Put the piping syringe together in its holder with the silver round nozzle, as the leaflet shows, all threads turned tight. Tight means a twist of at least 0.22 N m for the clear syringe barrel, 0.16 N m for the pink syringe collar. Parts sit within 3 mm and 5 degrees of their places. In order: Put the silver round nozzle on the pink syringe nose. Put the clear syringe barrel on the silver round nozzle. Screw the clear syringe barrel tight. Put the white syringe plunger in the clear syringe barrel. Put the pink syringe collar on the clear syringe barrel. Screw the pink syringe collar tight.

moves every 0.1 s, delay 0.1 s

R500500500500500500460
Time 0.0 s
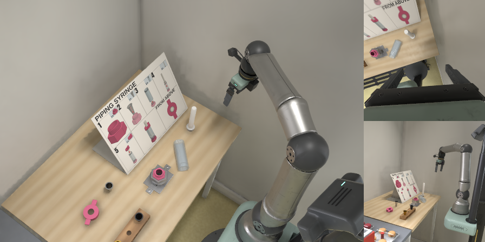C556 R573752443494600506573500568110e596688351

R494503497501498501460
R485508493503495502460
R473513487505492504482
R463518482506488506500
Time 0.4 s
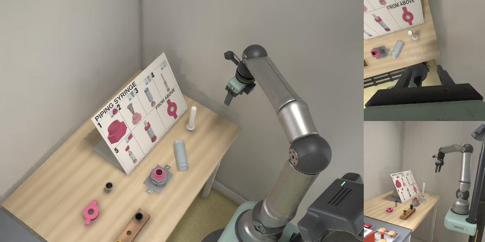C556 R566756439490599509568500573056e598688348

R456521479506486508500
R452523477507485509500
R450523476507484509500
R450523476506484510500
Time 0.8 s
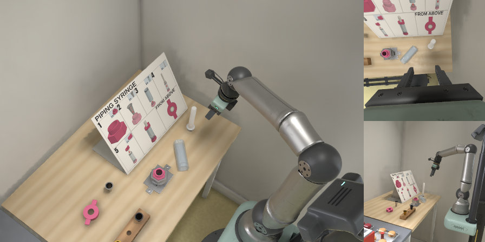C556 R546766428475596515549499587056e602688343

R450523476505484511500
R450523475504484511500
R450523474504484511500
R450523474503484511500
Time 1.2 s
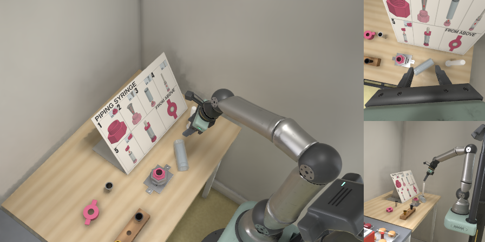C556 R524776417456589512526500596056e600688344

R451522474502484512500
R451523475502484512500
R450523474501484512500
R450523473500484512500
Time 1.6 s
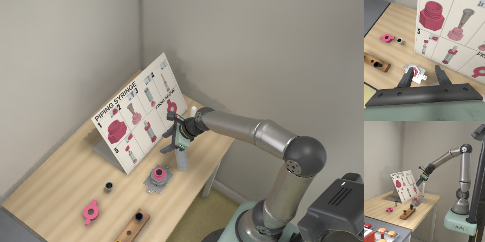C556 R503786404440580501502501600056e589688349

R451522473500484512500
R451521473500484512500
R452521474499485512500
R454520475498486511500
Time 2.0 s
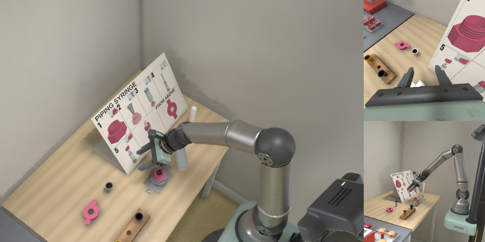C556 R482796391429569484478500598056e572693357

R460517479498487510500
R468514483498489508500
R478509488498493506500
R487505493498496504500
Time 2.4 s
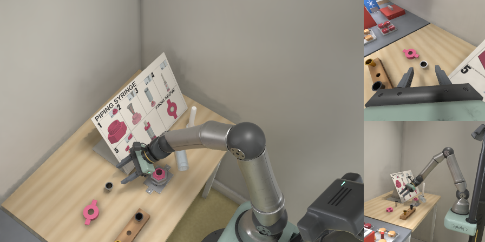C556 R468803382426560470463500593056e559699364

R493503496
R497501499500499501500
hold
R500500501
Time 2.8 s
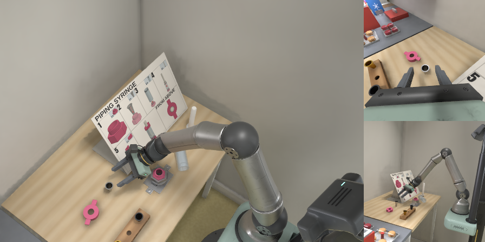C556 R466803381425558468461500592056e557700365

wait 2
R499501500
R495508498
R490515496
R486519495
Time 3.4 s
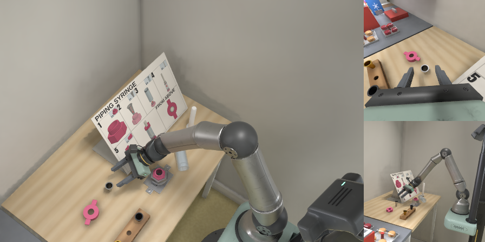C556 R465806380425559468461500592056e554702366

R485521494e479513503
R487518495
R491513496
R496506499
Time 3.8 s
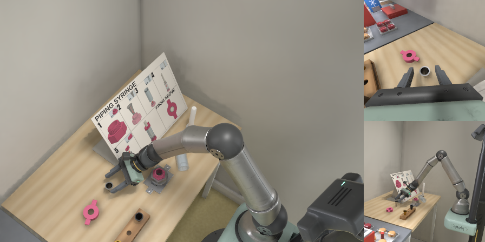C556 R459814378425558468461500592056e546707367

hold
R500500500
hold
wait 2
R500500500500500500469
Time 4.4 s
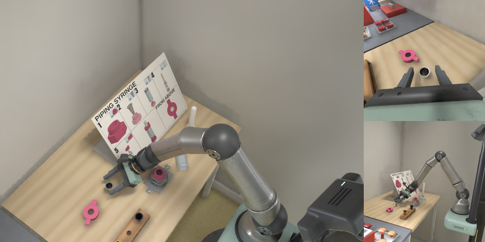C556 R458815378425558468461500592056e546707367

hold
hold
hold
R500495500
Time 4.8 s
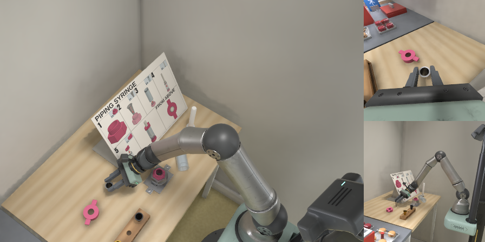C556 R458815378425558468461500592029e546707367

R501486500500500500495
R508477502500499500500
R518470504
R530471507500499500500
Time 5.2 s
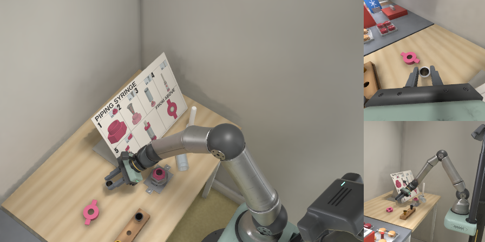C556 R461808378426558468460500592029e553702365

R541478510500498500500
R547484512
R549486513
R548487512499498500500
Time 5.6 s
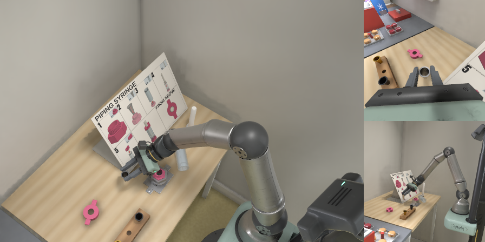C556 R479798384426558467459500591029e568695362

R548488512
R544491511500498499500
R537496509
R526504507
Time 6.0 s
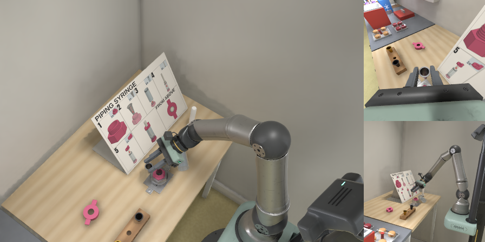C556 R499793390427559465457500590029e578692361

R513510503500499500500
R505510501
R502505500
hold
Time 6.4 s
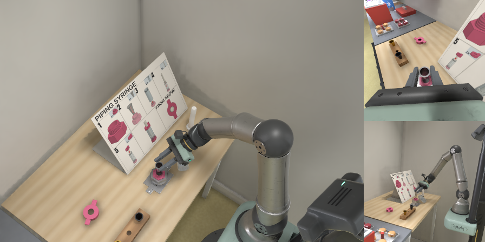C556 R504797391427559464456500590029e577692363

hold
R500508501
R501517501
R501521501
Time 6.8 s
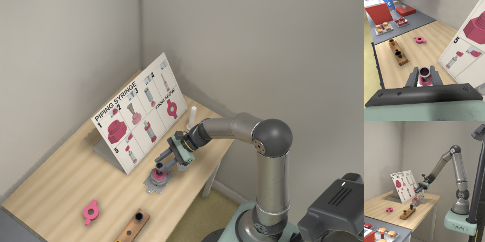C556 R505799391427559464456500590029e574694365

R501521500
R500518500
R500514500
R501508500
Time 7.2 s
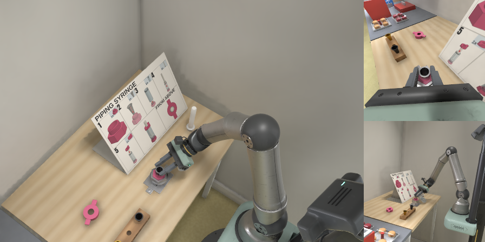C556 R505808391427559464456500590029e569697370

hold
R500500500
hold
hold
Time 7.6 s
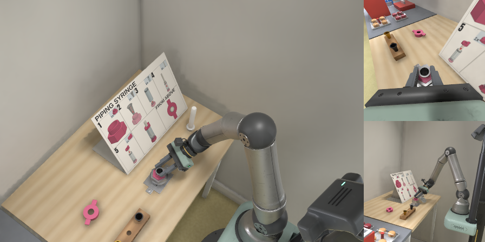C556 R505809391427559464456500590029e569697371

hold
R500500500500500500517
hold
hold
hold
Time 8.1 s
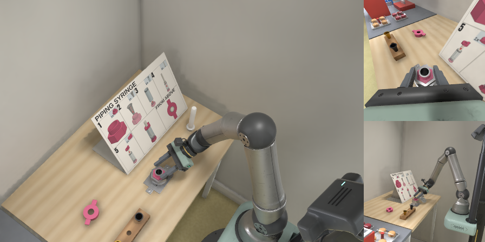C556 R505809391427559464456500590046e569697371

hold
hold
R502493500500495499528
R505485501501490497500
R509481503503485495500
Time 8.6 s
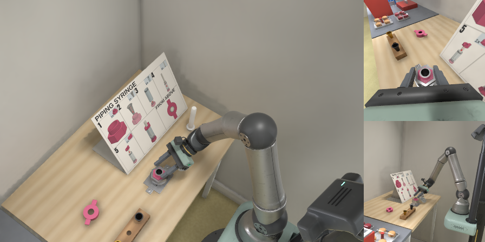C556 R506806392431560460449500586074e570696369

R512482506504480494500
R514490512505477494500
R516499517506475493500
R517505521507475493500
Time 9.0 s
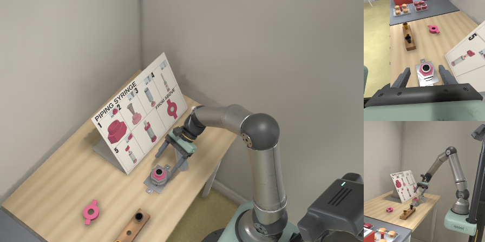C556 R512801397454570445423500564074e569697371

R517508523507475495500
R517510524508474496500
R517511525509474496500
R517510526509473497500e483513511
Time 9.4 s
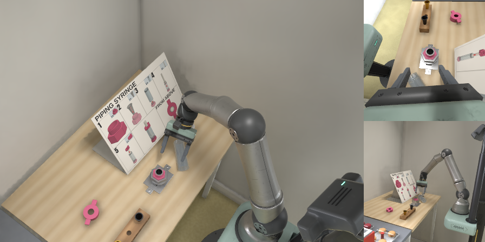C556 R519805408482580442404499529074e562703378

R517510527509474498500
R515510524509477498500
R513508521507480499500
R508505515505485500500
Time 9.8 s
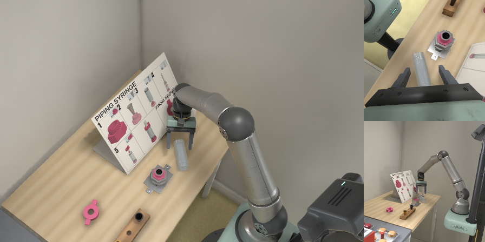C556 R526809419503587450400500493074e557707382

R505503509504491500500
R503501504502496500500
R501501502501499500500
hold
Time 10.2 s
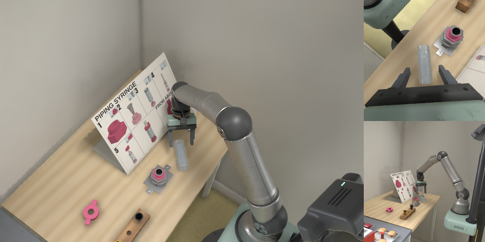C556 R527810422507588453401500485074e556708382

hold
R501509495
R501520490500499500500
R501526488
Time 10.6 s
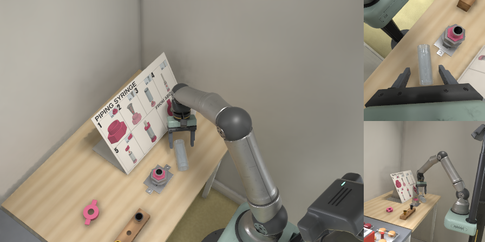C556 R527814420507588454401500484074e555708382

R502526487
R502522489
R501516492
R500508496
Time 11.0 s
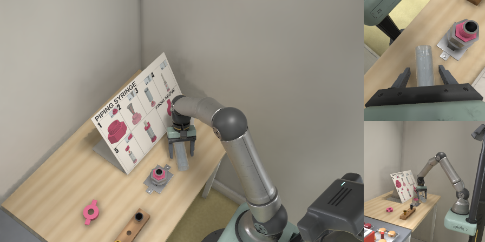C556 R528824415508588454401500484074e553710383

R500503498
hold
hold
hold
R500500501500500500463
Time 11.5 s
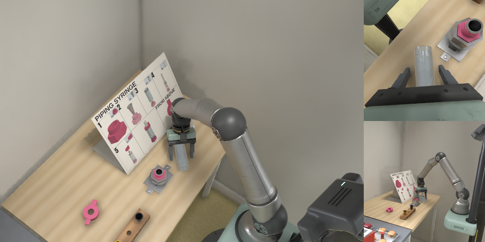C556 R528825415508588454401500484074e553710383

hold
hold
hold
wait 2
R501497500502497500500
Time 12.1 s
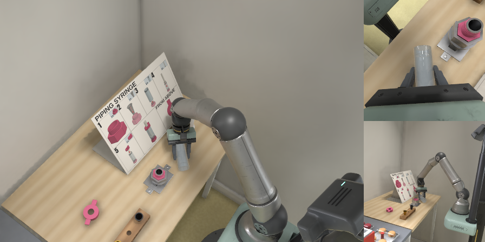C556 R528825415508588454401500484045e553710384

R501492501505493501500
R500486502510488503500
R500481504515482504500
R498478502518478506500
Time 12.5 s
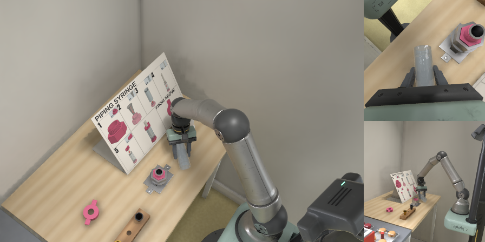C556 R529821416510593465405499470045e557704376

R494479499519476508500
R490481495519475510500
R486484492518475512500
R484486489516474514500
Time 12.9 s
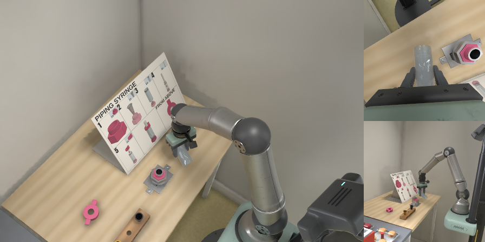C556 R525812414503600496423500437045e570694362

R483486487515474516500
R482486487513475517500
R482487486510476518500
R484488487508478517500
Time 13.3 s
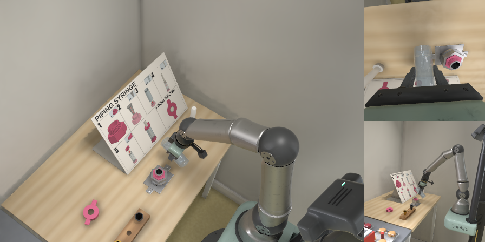C556 R518806408475596513454500411045e583690353

R486488488506480516500
R487488488505482515500
R487488488504482515500
R487488486502481516500
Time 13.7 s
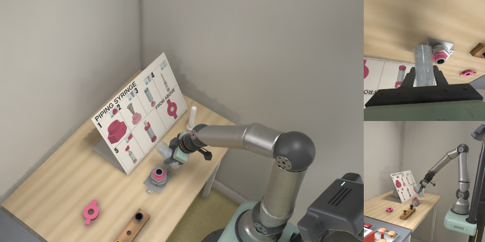C556 R512801402449586509482500402045e589688351

R486488486501480517500
R486487485501480517500
R487488485499480517500
R488491486498480517500
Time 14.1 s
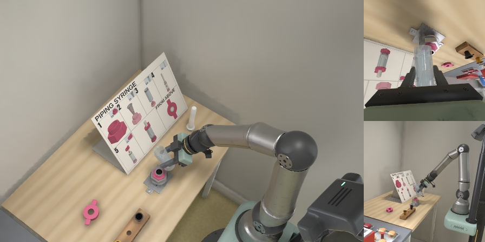C556 R506795396429570491512500401045e587689354

R491496489497481516500
R496503492496484514500
R499507495496487511500e486511533
R499507498497491507500e491509526
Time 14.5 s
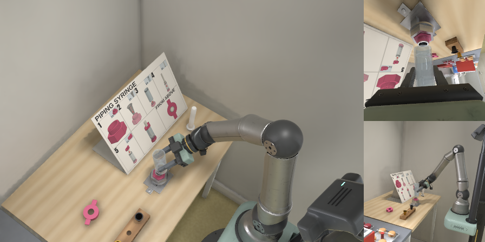C556 R503795391421552468538500407045e580693367

R500504499499495504500
R500502499500498502500
R500501499
hold
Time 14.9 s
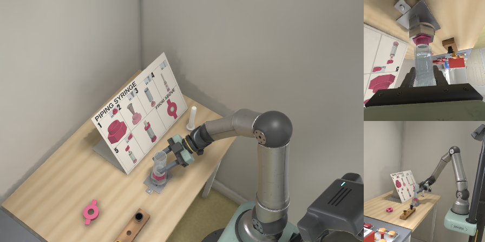C556 R503796391421547461544500410045e578694371

hold
hold
R500501500
R500503499
R500504499
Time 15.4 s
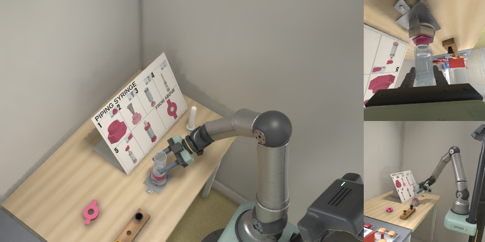C556 R503797390421547461544500410045e578695371

R500505500
R500505500
R500505500
R500504500
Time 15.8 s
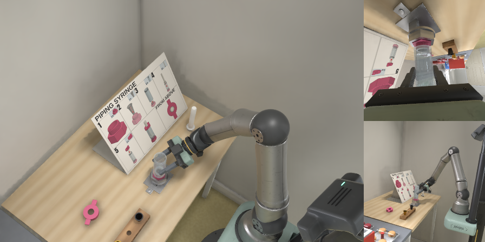C556 R503799390421547461544500410045e577695373

R500502500
R500500500
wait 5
R500500500500500500517
hold
hold
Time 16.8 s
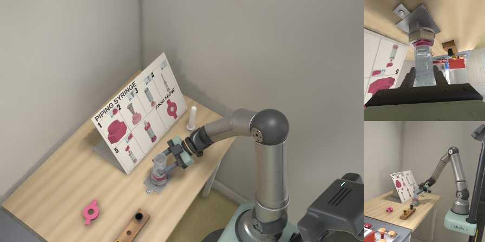C556 R503799390421547461544500410061e577695373

hold
R500499500501500498500
R500498500502500494500
R500497499504499489500
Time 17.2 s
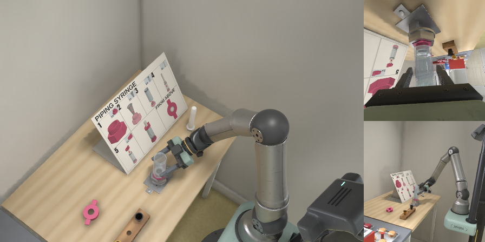C556 R503799390421548462544500410062e577695372

R501496500507499485500
R501494501508500482500
R502494501509500479500
R502493501510500478500
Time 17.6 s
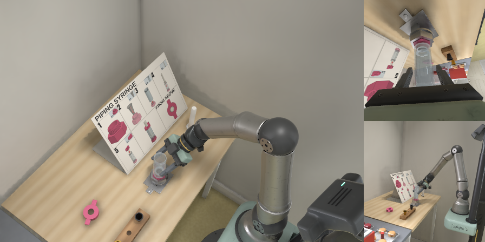C556 R503797390434567466545499411062e581692362

R502492501510500479500
R503492501510500479500
R503492502509500479500
R503491502509501479500
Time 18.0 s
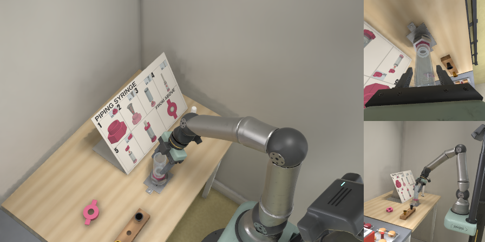C556 R504793391463591481545500411062e584690353

R503492502509501479500
R503492501508500482500
R502493502507500485500
R502495501506500488500
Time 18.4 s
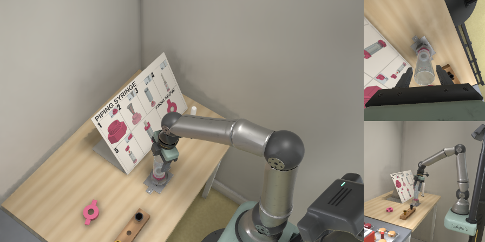C556 R506789392490599495544500410062e580690353

R501497500504500492500
R501498500
R501499500500500499500
R500500500500500499500
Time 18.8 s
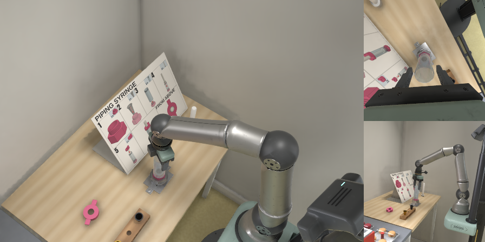C556 R506788392499600500544500410062e578690353

hold
hold
hold
R500500501500500500478
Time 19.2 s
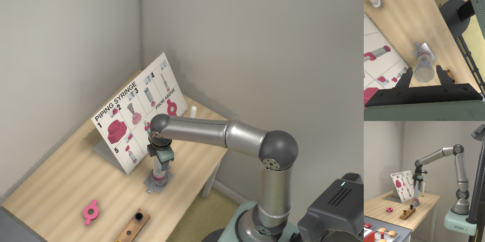C556 R506788392500600500544500410062e578691353

hold
hold
hold
R501500500500512500500
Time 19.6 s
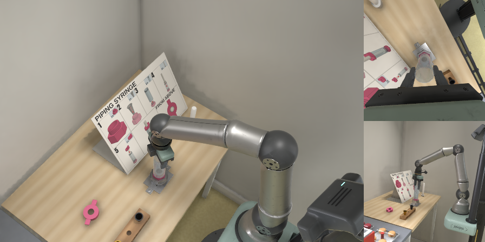C556 R506788392500600500544500410045e578691353

R501500500500534500494
R500500500500549500500
R500501500500553500500
R500501500500554500500
